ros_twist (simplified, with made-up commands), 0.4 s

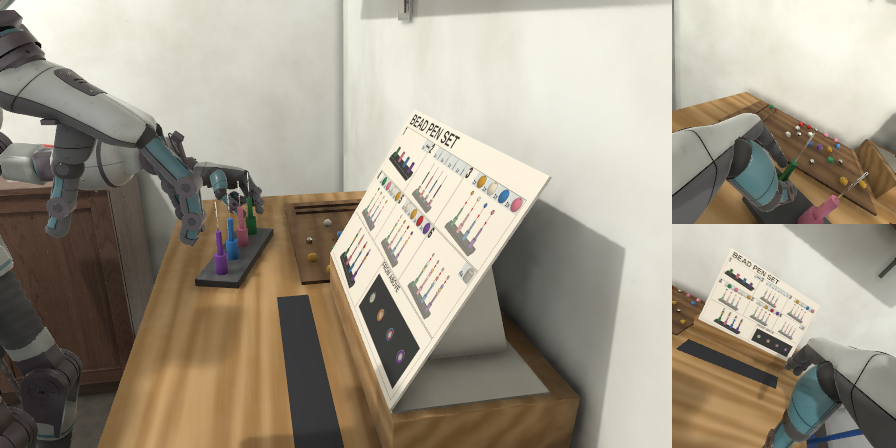R 489 -349 288, 0 0 -100, 100 0 0, 119, tips 21 -14 152, 30 130 154, 6 130 155. L 497 284 75, 55 -59 -59, -71 -70 3, 14, tips 21 -33 154, 23 -82 155, 9 -54 88. Base. Camera 720 -845 482, -1 93 -37, 100 1 -1

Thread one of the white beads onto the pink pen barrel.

right_twist: {linear: {x: 0.000, y: 0.000, z: 0.000}, angular: {x: 0.00, y: 0.00, z: 0.00}}
right_gripper: {position: 0.119}
right_thumb: {thumb_x: 0.000, thumb_y: 0.000, thumb_z: 0.000}
right_index: {index_x: 0.000, index_y: 0.000, index_z: 0.000}
right_middle: {middle_x: 0.000, middle_y: 0.000, middle_z: 0.000}
left_twist: {linear: {x: -0.026, y: 0.027, z: 0.039}, angular: {x: 0.01, y: 0.00, z: -0.01}}
left_gripper: {position: 0.017}
left_thumb: {thumb_x: 0.000, thumb_y: 0.005, thumb_z: 0.000}
left_index: {index_x: 0.000, index_y: -0.005, index_z: 0.000}
left_middle: {middle_x: -0.001, middle_y: 0.000, middle_z: 0.006}
cmd_vel: {linear: {x: 0.000, y: 0.000}, angular: {z: 0.000}}
